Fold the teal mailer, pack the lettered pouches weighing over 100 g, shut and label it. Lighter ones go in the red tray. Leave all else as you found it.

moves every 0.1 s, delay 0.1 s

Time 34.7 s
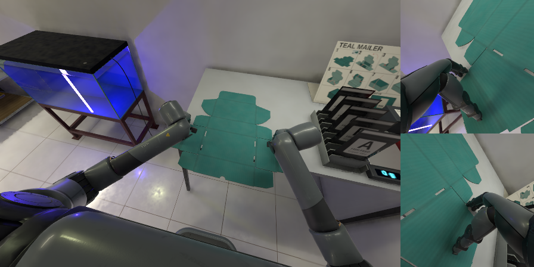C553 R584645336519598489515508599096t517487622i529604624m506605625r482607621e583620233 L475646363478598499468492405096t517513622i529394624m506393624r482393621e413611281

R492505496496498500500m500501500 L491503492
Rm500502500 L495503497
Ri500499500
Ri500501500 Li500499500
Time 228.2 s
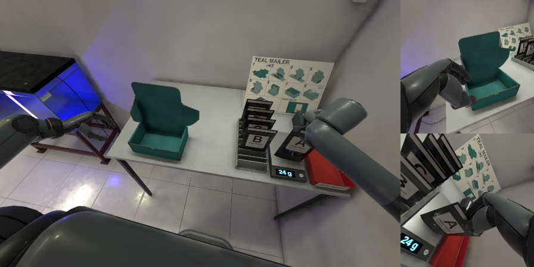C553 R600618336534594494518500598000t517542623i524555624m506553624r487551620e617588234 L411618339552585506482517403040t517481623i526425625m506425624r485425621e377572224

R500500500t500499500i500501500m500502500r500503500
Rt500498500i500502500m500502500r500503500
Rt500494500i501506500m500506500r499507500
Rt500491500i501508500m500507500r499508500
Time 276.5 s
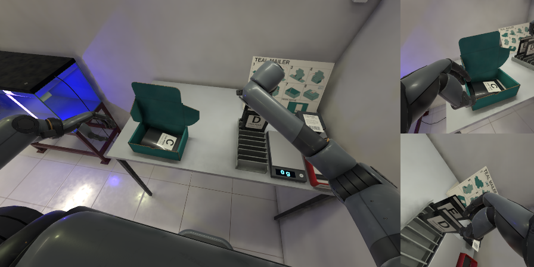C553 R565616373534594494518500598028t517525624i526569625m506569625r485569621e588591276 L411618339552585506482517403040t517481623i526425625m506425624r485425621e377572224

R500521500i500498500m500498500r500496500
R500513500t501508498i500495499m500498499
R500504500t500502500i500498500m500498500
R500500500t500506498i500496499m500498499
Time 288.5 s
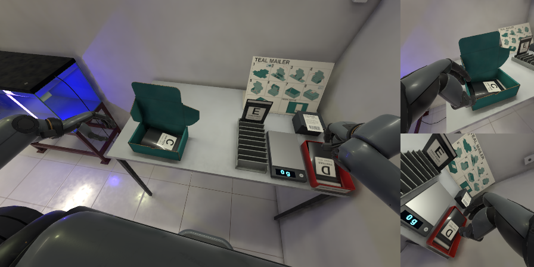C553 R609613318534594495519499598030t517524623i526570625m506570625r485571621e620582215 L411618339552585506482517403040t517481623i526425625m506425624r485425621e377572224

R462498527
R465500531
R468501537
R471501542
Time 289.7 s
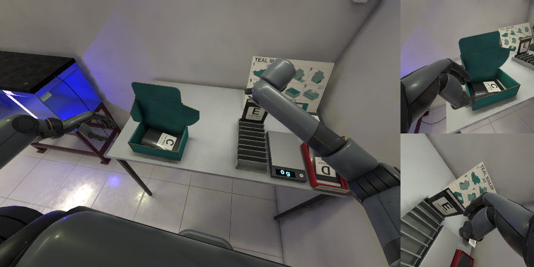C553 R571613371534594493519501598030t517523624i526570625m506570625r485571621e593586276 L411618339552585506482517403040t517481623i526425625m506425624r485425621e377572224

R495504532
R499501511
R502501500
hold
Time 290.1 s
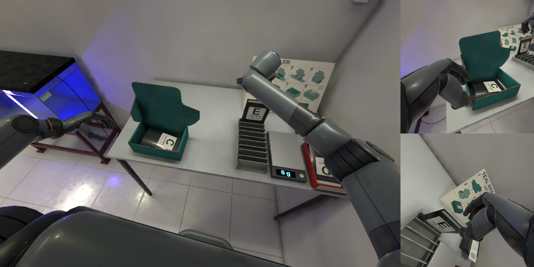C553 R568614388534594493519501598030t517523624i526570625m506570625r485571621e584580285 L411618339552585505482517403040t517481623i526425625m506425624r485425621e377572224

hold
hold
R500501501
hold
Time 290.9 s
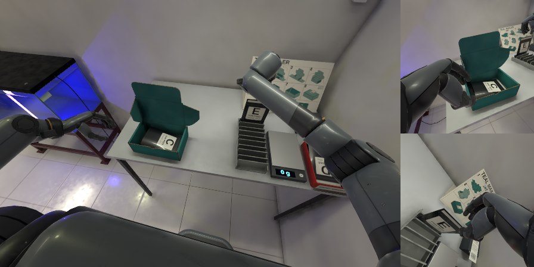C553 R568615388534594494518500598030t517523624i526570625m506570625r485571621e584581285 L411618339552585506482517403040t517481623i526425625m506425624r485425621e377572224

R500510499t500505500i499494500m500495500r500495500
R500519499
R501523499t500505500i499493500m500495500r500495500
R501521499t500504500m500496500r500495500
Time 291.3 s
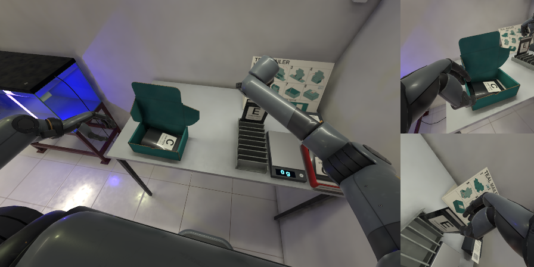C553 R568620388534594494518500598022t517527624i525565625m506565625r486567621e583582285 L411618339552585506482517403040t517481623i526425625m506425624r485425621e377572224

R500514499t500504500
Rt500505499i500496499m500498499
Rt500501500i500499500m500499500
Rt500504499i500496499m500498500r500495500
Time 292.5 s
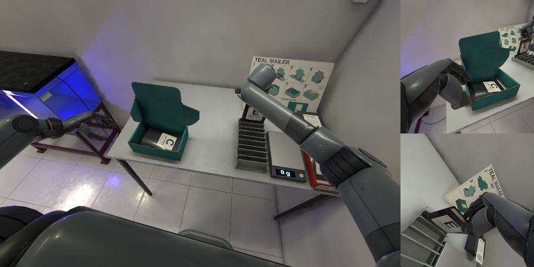C553 R568625388534594494518500598002t517536623i524555624m506553624r487552621e583585284 L411618339552585506482517403040t517481623i526425625m506425624r485425621e377572224

Rt505533483i498481491m500491495r501493497
Ri498480490
Rm500491496
hold
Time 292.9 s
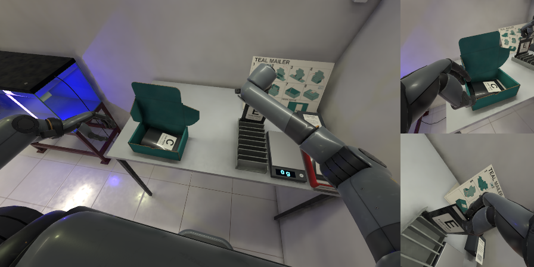C553 R568625388534594494518500598000t517541622i524553624m506553623r487551621e583585283 L411618339552585506482517403040t517481623i526425625m506425624r485425621e377572224

hold
hold
hold
R500499499
R500498499
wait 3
R500476499
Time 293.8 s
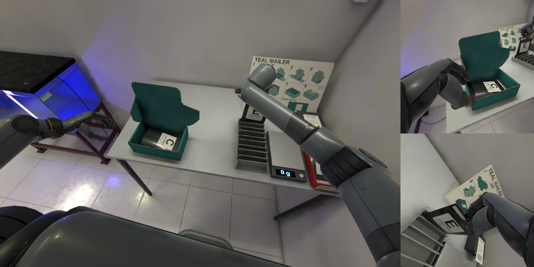C553 R568625387533594494518500598000t517541622i524553624m506552623r487551621e583585283 L411618339552585506482517403040t517481623i526425625m506425624r485425621e377572224

R500454499
R501453497
R503468492
R510484478499500500500e521500488
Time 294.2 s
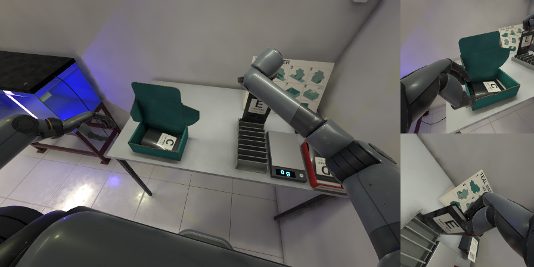C553 R568610387534594494518499598000t517541622i524553624m506552623r487550621e585580285 L411618339552585506482517403040t517481623i526425625m506425624r485425621e377572224

R519496463
R525502453
R528501450
R530502451
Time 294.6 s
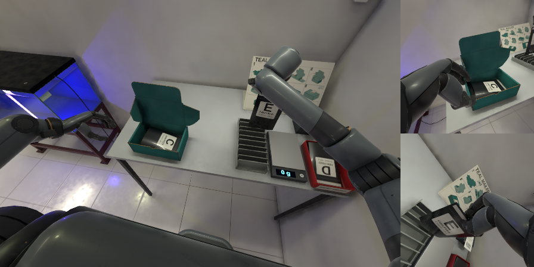C553 R575606373534594494518499598000t517541622i524553624m506552623r487550621e596583275 L411618339552585505482517403040t517481623i526425625m506425624r485425621e377572224

R532503454
R536504461
R540507469e524497459
R540518480499500501500i498479489e518497465
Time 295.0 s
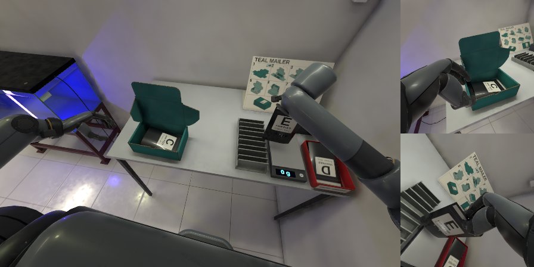C553 R589607354534594495518499598000t517541622i524553624m506552623r487550621e610587256 L411618339552585506482517403040t517481623i526425625m506425624r485425621e377572224

R535527490
R521525496
R507514499t504524489i499484492m500494497r500497499
R500506500t501508497i500494498m500498499r500499500
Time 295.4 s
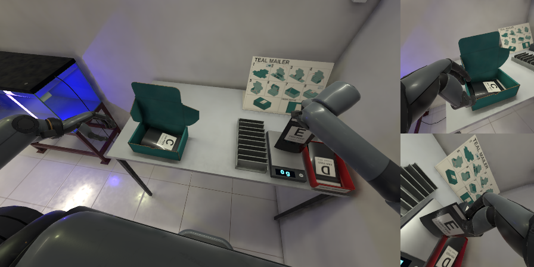C553 R602616348533594494518500598000t517541622i524553624m506552623r487550621e614587245 L411618339552585506482517403040t517481623i526425625m506425624r485425621e377572225

Rt500499500i500501500m500501500r500501500
Rt500499500i500501500m500501500r500501500
Rt500499500i500502500m500502500r500502500
Rt500498500i500502500m500502500r500503500
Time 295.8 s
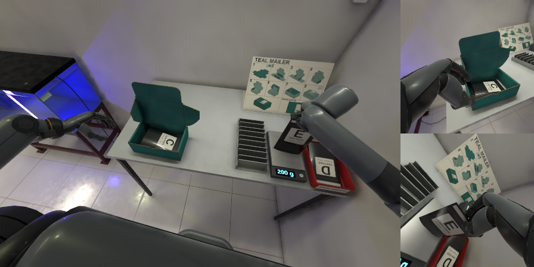C553 R603618348533594494518500598000t517538622i524555624m506553624r487551621e615587244 L411618339552585506482517403040t517481623i526425625m506425624r485425621e377572225

Rt500494500i501506500m500507500r499507500
Rt500493500i501507500m500508500r499508499
Rt500495501m500506501r499508500
Rm500503501
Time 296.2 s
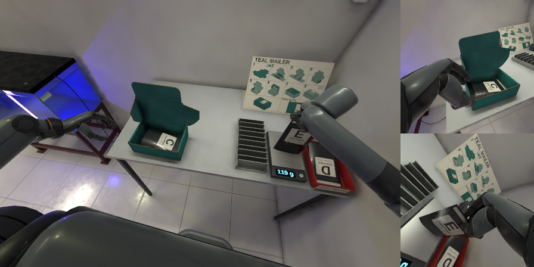C553 R603618348533594494518500598010t517533622i525560624m506559624r486558621e615588244 L411618339552585506482517403040t517481623i526425625m506425624r485425621e377572224

Rt500499501r500503501
Rm500501500
Rr500501500
hold
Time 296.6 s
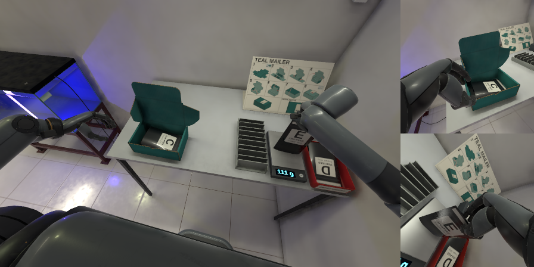C553 R602618348533594494518500598016t517531623i525563624m506563624r486563621e615588244 L411618339552585506482517403040t517481623i526425625m506425624r485425621e377572224

hold
Rt500505500i500496500m500495500r500495500
hold
Rt500505500i500496500m500495500r500495500
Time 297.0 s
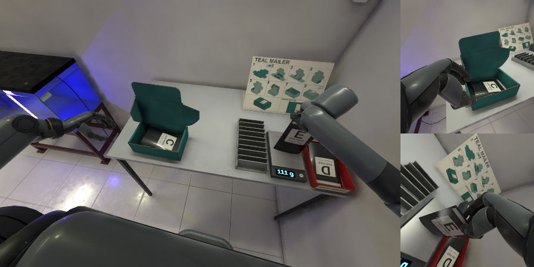C553 R603618348533594494518500598012t517533624i525561624m506560625r486561621e615588244 L411618339552585506482517403040t517481623i526425625m506425624r485425621e377572224

Rt500504500i500496500m500495500r500495500
Rt500504500i500496500m500495500r500495500
Rt500504500i500496500m500495500r500495500
Rt500504500i500496500m500496500r500496500
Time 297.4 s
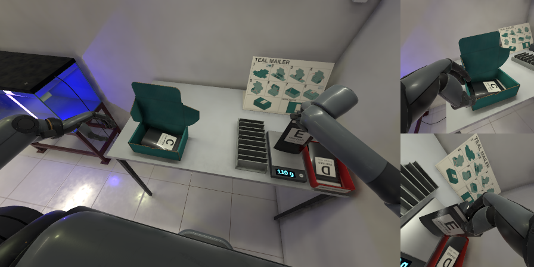C553 R603618348533594494518500598001t517538624i524556624m506554625r487555621e615588244 L411618339552585506482517403040t517481623i526425625m506425624r485425621e377572224

Rt500501500m500499500r500497500
Rt502514495i499493497m500496498r500496500
Rt504528486i499486493m500493495
Rt506537478i498481489m500489493r501494497
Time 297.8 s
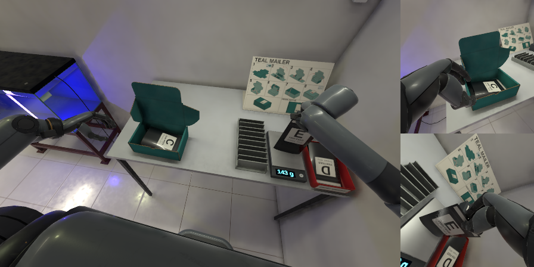C553 R603618348533594494518500598000t517540623i524554624m506553625r487551622e615588244 L411618339552585506482517403040t517481623i526425625m506425624r485425621e377572224

Rt506535480i498480490r501493497
R500491499501500500500i498479489m500489494r501493497
R500477498503500500500
R499474493508500501500t505534481i498478489
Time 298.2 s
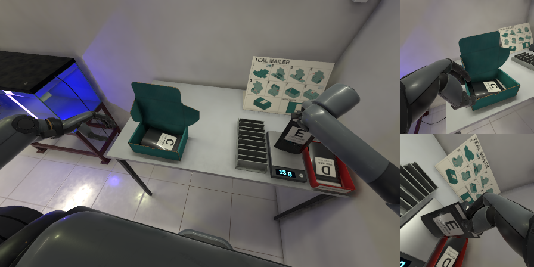C553 R603616348533594495518499598000t517542622i524555624m506552624r487549621e615587244 L411618339552585506482517403040t517481623i526425625m506425624r485425621e377572224

R498484484514501501500
R496495474518501502500
R495499466519501502500
R494500464519501502500
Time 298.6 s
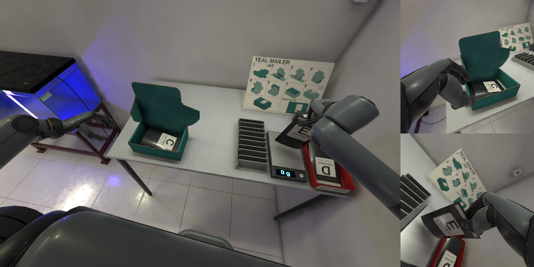C553 R601609340531594515519478596000t517542623i524555624m506552624r487549621e617588232 L411618339552585505482517403040t517481623i526425625m506425624r485425621e377572224

R493501467519501502500
R494501476517499502500
R495500487514496502500
R492499500509491503500
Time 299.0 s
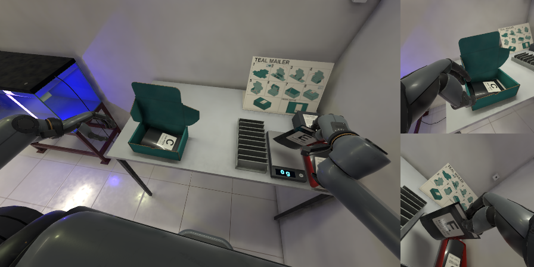C553 R598609329528588539519455587000t517542623i524555624m506552624r487549621e615591209 L411618339552585506482517403040t517481623i526425625m506425624r485425621e377572225

R487498512505486504500e504492498
R480498522502482504500
R474497528501481503500
R470496529501481503500
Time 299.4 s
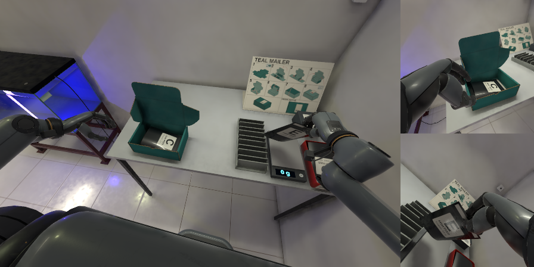C553 R592608334516586549506450586000t517542623i524555624m506552624r487549621e615589206 L411618339552585506482517403040t517481623i526425625m506425624r485425621e377572225

R469497526501481504500
R470497519502481505500
R473498510504482505500
R476499504506483506500
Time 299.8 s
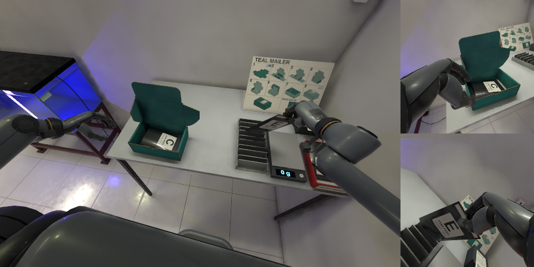C553 R579607345497585552484448584000t517542623i524555624m506552624r487549621e619585217 L411618339552585506482517403040t517481623i526425625m506425624r485425621e377572224

R477499500507484507500
R479500497508484508500
R479501496508483508500
R479500495508484507500
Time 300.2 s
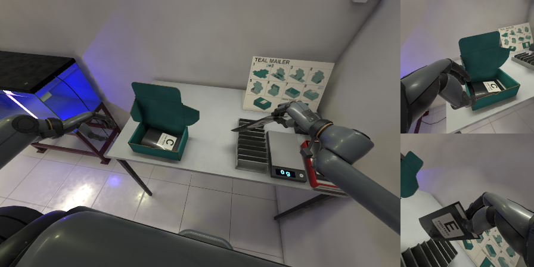C553 R566607345473577557469437571000t517542623i524555624m506552624r487549621e620584219 L411618339552585506482517403040t517481623i526425625m506425624r485425621e377572224

R480499494507484507500
R480500493507484507500
R479500492508484507500
R478501492508484508500t505533481m500490495r501493497
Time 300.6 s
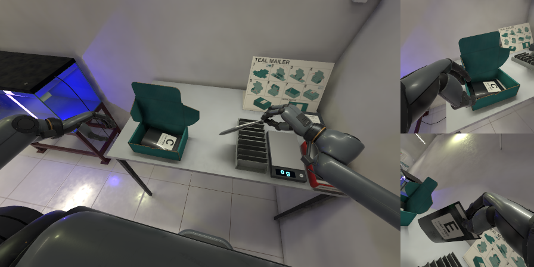C553 R557607342453567557460426554000t517542623i524555624m506552624r487549621e622579222 L411618339552585506482517403040t517481623i526425625m506425624r485425621e377572224

R478500493507483508500
R477500494507483507500
R476501495507484507500r500495497
R475501496507484507500
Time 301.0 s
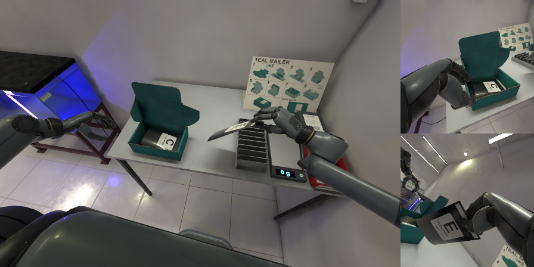C553 R546606339433555549457417535000t517542622i524555624m506552624r487549621e622578229 L411618339552585506482517403040t517481623i526425625m506425624r485425621e377572224

R473500498507483507500
R471500500508483507500t505533482i498477488r501493497
R470501503508484507500
R465501505506489505500
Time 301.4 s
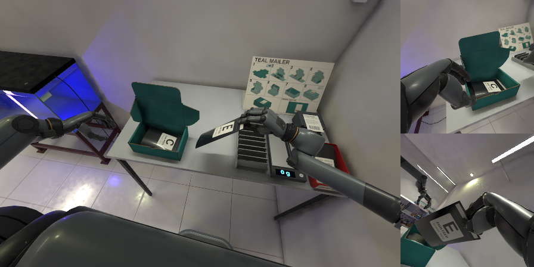C553 R534606338417543536460410515000t517542622i524555624m506552624r487549621e618583241 L411618339552585506482517403040t517481623i526425625m506425624r485425621e377572224

R459501507503497502500
R453502508502502499500
R448502509502504498500
R446503510502505498500
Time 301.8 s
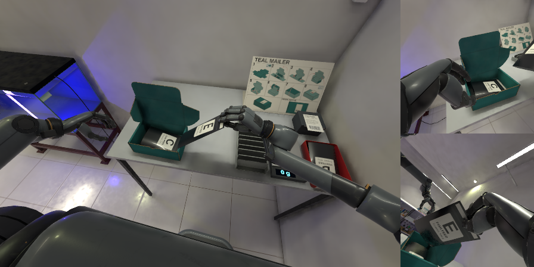C553 R515607341415539535461408508000t517542622i524555624m506552624r487549621e610591251 L411618339552585506482517403040t517481623i526425625m506425624r485425621e377572224

R446504511502506498500
R447506512501505498500
R447507512501505498500
R447508511502505498500
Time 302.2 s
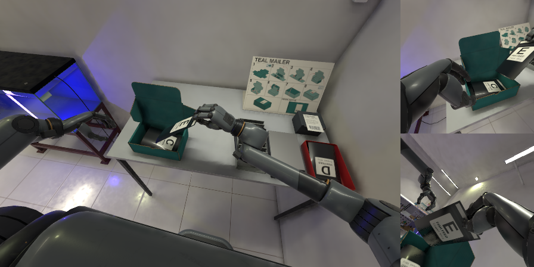C553 R495609346418540540460409509000t517542622i524555624m506552624r487549621e597600258 L411618339552585506482517403040t517481623i526425625m506425624r485425621e377572224

R448509512502506498500
R454511512502506498500
R464514510502506498500
R476522510501505498500
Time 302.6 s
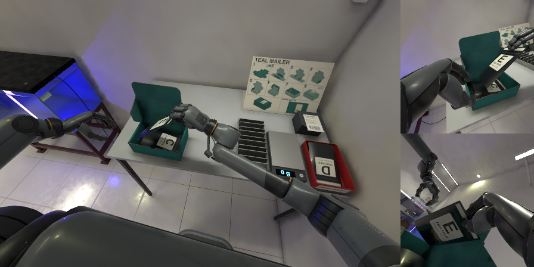C553 R473613352422541547458410509000t517542622i524555624m506552624r487549621e579609264 L411618339552585506482517403040t517481623i526425625m506425624r485425621e377572224

R487535510501503500500
R495544509
R498547507500501502500
R499542505501501503500t504532483
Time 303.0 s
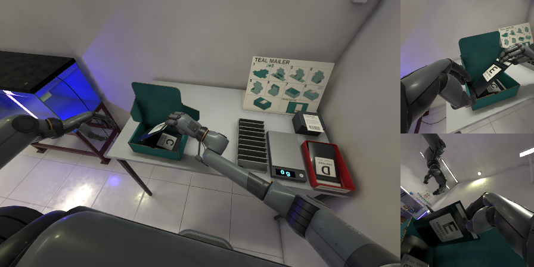C553 R466629357424541551458410509000t517542622i524555624m506552624r487549621e567612265 L411618339552585506482517403040t517481623i526425625m506425624r485425621e377572224

R499535502501500504500
R500527500500500504500
R500519500501500504500
R501512500501500504500t505533482m500491495r500495497
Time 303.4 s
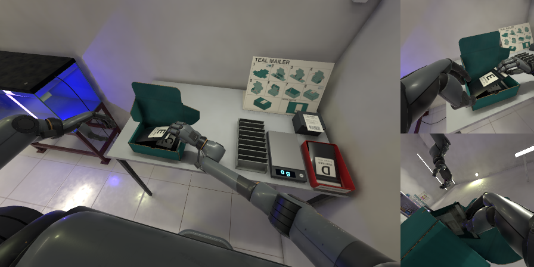C553 R465643357422535552464407508000t517541623i524555624m506552624r487548621e556613266 L411618339552585506482517403040t517481623i526425625m506425624r485425621e377572224

hold
hold
Rr500494496
hold
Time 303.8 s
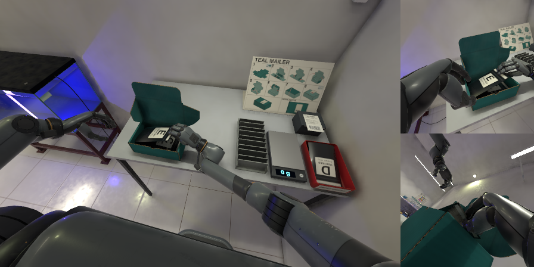C553 R465645357421532552466406507000t517541623i524554624m506552624r487548621e552612267 L411618339552585506482517403040t517481623i526425625m506425624r485425621e377572224

R500499500499500497500t502518493i499488495m500495498r500497499
R499498501498501493500t499500500i500499500m500500501r500500501
R499497501498501490500t500499500i500501500m500501500r500501500
R500497500498500489500t500499500i500502500m500502500r500502500
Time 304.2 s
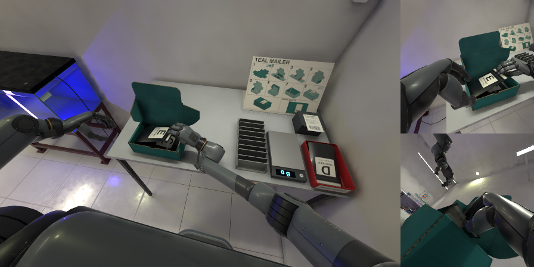C553 R465645358423537552462408509000t517540623i524555624m506552625r487549621e554613266 L411618339552585506482517403040t517481623i526425625m506425624r485425621e377572224

R500497500497500488500t500502499i500500499m500500499r500500499
R499498500497500485500t500501499i500501500m500500499r500500499
R500498500497500483500t500496499i501505500m500506499r500504499
R501499500496500482500t500489499i501511500m500514500r498517500
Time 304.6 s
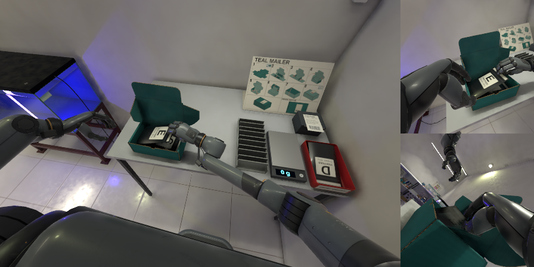C553 R465645358434556550442419513001t517538623i524556624m506554624r487550620e562612267 L411618339552585506482517403040t517481623i526425625m506425624r485425621e377572224

R501500500496500481500t500493500i501506501m500508501r499510500
R501501501496500481500t500489500i501508501m500508501r499510500
R501501501495500481500t500492500r499506500
R501502500495500481500t500495501i500504500m500505500r499506501
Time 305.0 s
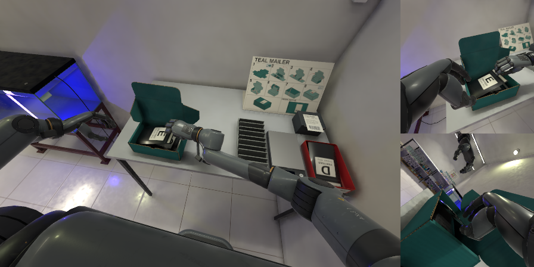C553 R466646358452575546422440517023t517526623i525566625m506565625r486564620e569604274 L411618339552585506482517403040t517481623i526425625m506425624r485425621e377572224

R501503500496500481500t500498501i500503500m500504500r500505501
R501504501496500481500
R500503501496500481500t500499500i500503500m500503500r500503500
R500502501496500481500t500499500
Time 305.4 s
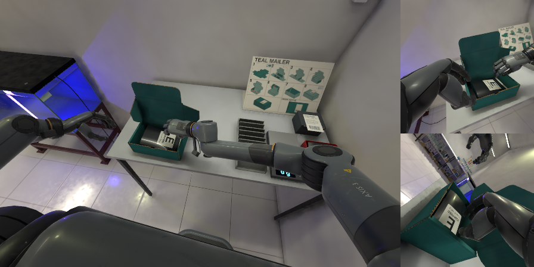C553 R467648357475588540409465521031t517523624i526570625m506570625r485570621e571587287 L411618339552585506482517403040t517481623i526425625m506425624r485425621e377572224

R500498500496500481500t500498500i500502500m500503500r500503500
R499492500496500481500
R500490501497500485500m500501500
R501494501498501492500
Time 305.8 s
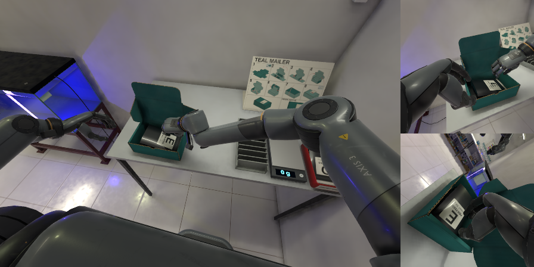C553 R467648357500594535403492521035t517521624i526572625m506573625r485573621e560562298 L411618339552585506482517403040t517481623i526425625m506425624r485425621e377572224

hold
hold
hold
R491501503505504504500
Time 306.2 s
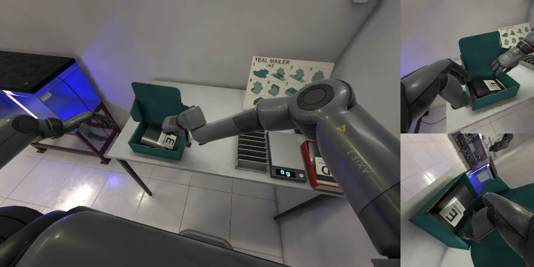C553 R468647357505594534403497523035t517521624i526572625m506573625r485573621e554554299 L411618339552585506482517403040t517481623i526425625m506425624r485425621e377572224

R484501506509508509500
R486502507511510511500
R490501507511511511500
R493502504511511511500
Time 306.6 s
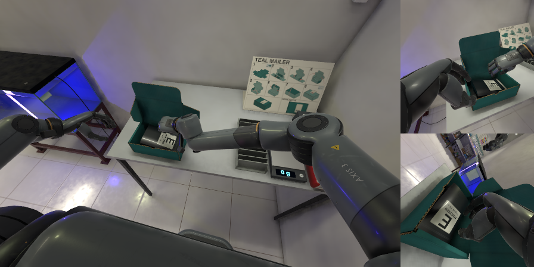C553 R462647360498589545407482532036t517521624i526572625m506573625r485573621e559571296 L411618339552585506482517403040t517481623i526425625m506425624r485425621e377572224

R495501502512511511500m500499500r500499500
R496501500512511511500
R497501499512512511500
R500501499511512510500
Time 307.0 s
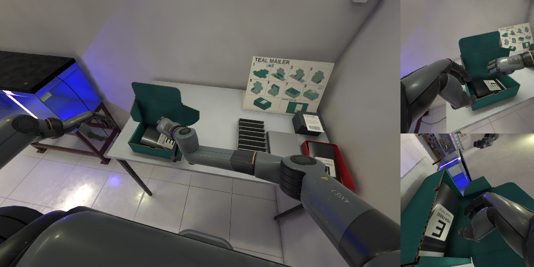C553 R460646362494582557416464541035t517521624i526572625m506572625r485573621e560594284 L411618339552585506482517403040t517481623i526425625m506425624r485425621e377572224

R502500497509512509500m500501500r500501500
R505494492505514506500
R510486486500517503500t500499500i500501500
R518478479496518501500m500501500r500501500
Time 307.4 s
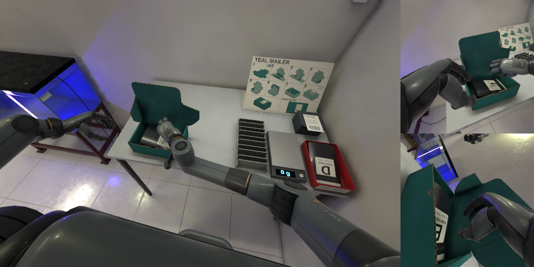C553 R461644360498574568432449553036t517521624i526573625m506573625r485573621e556608272 L411618339552585506482517403040t517481623i526425625m506425624r485425621e377572224

R526473473495519500500t500498500i500502500m500501500r500501500
R531471470495518500500t500499500r500501500
R534473471496518500500t500498500m500501500r500502500e511510484
R537478476495518500500t500499500m500501500
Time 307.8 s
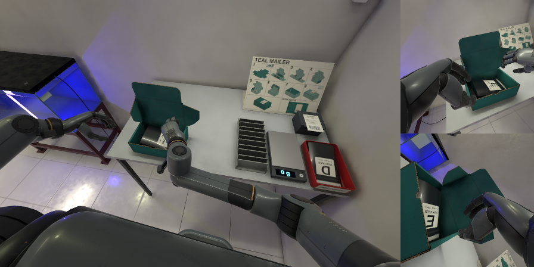C553 R473633348513578561450453572039t517519624i526574625m506574625r485574621e560613266 L411618339552585506482517403040t517481623i526425625m506425624r485425621e377572225

R539485480494517502500t500498500i500501500m500502500r500502500
R540491485492515506500
R542494489491512509500t500498500i500502500m500502500r500501500
R545496490491511511500e521507478
